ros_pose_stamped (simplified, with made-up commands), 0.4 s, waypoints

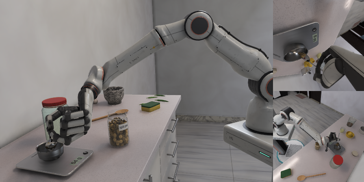R 871 -118 142, 97 22 -10, -23 77 -59, 0, tips 27 56 154, 29 74 156, 9 64 89, -15 61 79, -31 59 73. Camera 882 684 430, -36 -90 -23, -92 39 -6
pose: {position: {x: 0.8711, y: -0.1177, z: 0.1418}, orientation: {x: -0.308, y: 0.673, z: -0.140, w: 0.658}}
gripper: {position: 0.0000}
thumb: {thumb_x: 0.0270, thumb_y: 0.0564, thumb_z: 0.1542}
index: {index_x: 0.0289, index_y: 0.0736, index_z: 0.1555}
middle: {middle_x: 0.0092, middle_y: 0.0638, middle_z: 0.0887}
ring: {ring_x: -0.0146, ring_y: 0.0610, ring_z: 0.0792}
little: {little_x: -0.0312, little_y: 0.0590, little_z: 0.0726}

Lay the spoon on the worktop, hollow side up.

pose: {position: {x: 0.8817, y: -0.1439, z: 0.1568}, orientation: {x: -0.175, y: 0.708, z: -0.069, w: 0.681}}
thumb: {thumb_x: 0.0308, thumb_y: 0.0704, thumb_z: 0.1467}
index: {index_x: 0.0293, index_y: 0.0604, index_z: 0.1476}
middle: {middle_x: 0.0092, middle_y: 0.0639, middle_z: 0.0887}
ring: {ring_x: -0.0140, ring_y: 0.0607, ring_z: 0.0791}
little: {little_x: -0.0304, little_y: 0.0590, little_z: 0.0727}
